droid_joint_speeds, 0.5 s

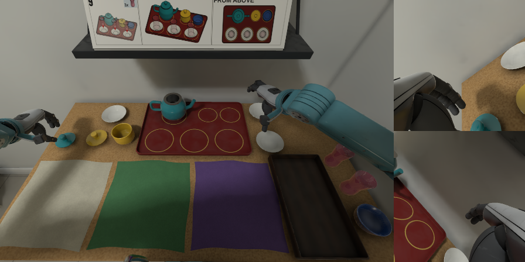R joints 51 47 -51 112 26 -63 47, 572 -203 112, 25 5 -97, 95 17 26, 96, tips 15 -31 112, 21 124 112, 5 125 113. L joints 3 68 -4 107 32 -47 46, 507 484 73, 22 6 -97, -94 -25 -23, 39, tips 15 -20 124, 21 -74 125, 4 -74 125. Torso joints 284. Base. Head 0 52. Camera 152 0 532, 61 0 -79, 0 -100 0

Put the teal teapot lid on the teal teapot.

[0.00, 0.00, 0.00, 0.00, 0.00, 0.00, 0.00, 0.00, 0.000, 0.000, 0.000, 0.000, 0.000, 0.000, 0.000, 0.000, 0.000, 0.09, -0.11, -0.10, -0.12, -0.06, 0.06, -0.06, 0.64, 0.000, -0.009, 0.000, 0.000, 0.005, 0.000, 0.000, 0.000, 0.000, 0.000, 0.000, 0.000, 0.000, 0.00, 0.00]
